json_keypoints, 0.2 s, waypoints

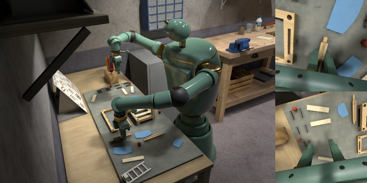R 458 -311 198, 0 0 -100, 0 100 0, 41. L 620 180 26, 0 0 -100, 1 100 0, 16. Base. Camera 852 991 763, -33 -81 -48, -91 41 -7
{"right": {"points": [458.5, -311.0, 318.0, 458.1, -341.3, 198.0, 458.4, -280.5, 198.1]}, "left": {"points": [619.4, 179.7, 145.6, 619.8, 197.5, 25.6, 619.6, 161.9, 25.6]}, "base": [0.0, 0.0, 0.000]}

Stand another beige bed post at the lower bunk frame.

{"right": {"points": [459.1, -311.2, 318.2, 458.8, -340.2, 198.2, 459.1, -281.9, 198.3]}, "left": {"points": [618.9, 179.9, 145.1, 619.4, 189.8, 25.1, 619.3, 169.9, 25.2]}, "base": [-0.1, 0.0, 0.000]}
